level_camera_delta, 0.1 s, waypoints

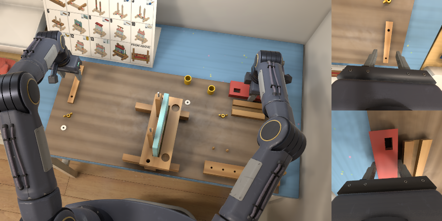R 312 1137 502, 0 100 0, -17 0 -99, 58. L -358 1077 539, 0 100 0, -98 0 18, 52. Base. Camera 1166, -1 94 35, 100 1 0

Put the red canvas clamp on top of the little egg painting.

R480450490500521500490 L500500500 B500500501
